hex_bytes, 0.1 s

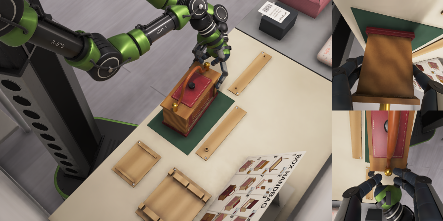R 106 1057 820, -1 100 0, -89 -1 46, 24, tips 0 -21 146, 12 20 146, -12 20 147. L 101 1168 818, -44 59 -68, 84 0 -55, 94, tips 0 56 146, 12 -56 146, -12 -55 147. Base. Camera 2039, -4 86 50, 100 4 0

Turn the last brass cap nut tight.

8037FD851800800800CFD8008008008008008008008008008008008008008008005E68008008008008008008007ED7F6800800800
